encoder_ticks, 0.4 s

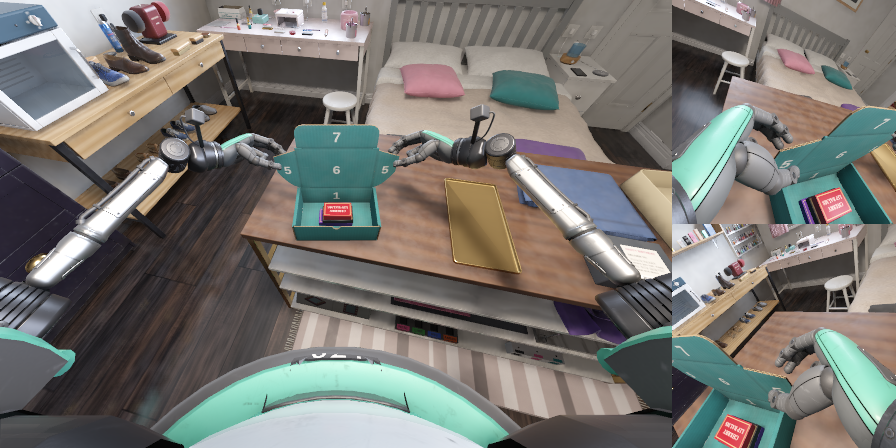R joints 35 45 -31 85 99 -44 18, 579 -158 999, -4 86 -51, 100 4 0, 30, tips 15 24 124, 24 70 126, 6 69 126, -10 40 66, -21 39 60. L joints 34 46 -33 87 99 -41 19, 572 151 995, -4 -86 -50, -100 4 1, 30, tips 15 -24 125, 24 -69 125, 6 -69 125, -10 -40 66, -21 -39 60. Torso joints 326. Base. Head 0 52. Camera 96 1 1373, 58 0 -81, 0 -100 0
2444,2555,1692,3010,3169,1550,2248,30,15,24,124,24,70,126,6,69,126,-10,40,66,-21,39,60,2438,2568,1671,3033,3176,1578,2266,30,15,-24,125,24,-69,125,6,-69,125,-10,-40,66,-21,-39,60,326,0,0,2048,2047,2635

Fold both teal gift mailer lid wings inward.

2445,2553,1688,3013,3164,1554,2254,26,15,27,124,24,66,126,6,66,126,-10,40,65,-21,39,59,2439,2566,1668,3034,3172,1581,2270,26,15,-28,125,24,-66,125,6,-66,125,-10,-40,66,-21,-39,59,326,0,0,2048,2047,2635
